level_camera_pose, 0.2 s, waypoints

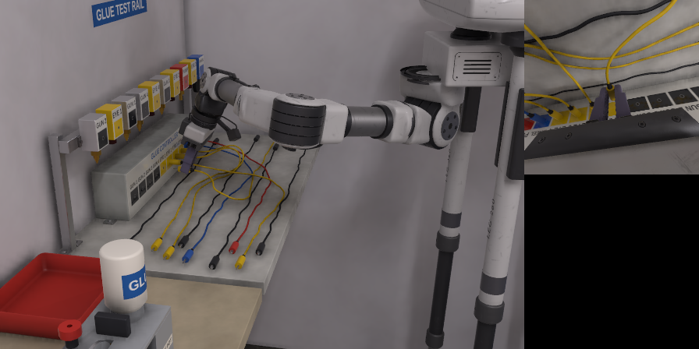R -185 521 1418, -36 93 8, -20 0 -98, 12. Base. Camera 573, 0 36 93, 100 1 0
R454630605464593508480500402012 B500500500

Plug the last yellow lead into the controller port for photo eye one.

R453630605464593508480500402000
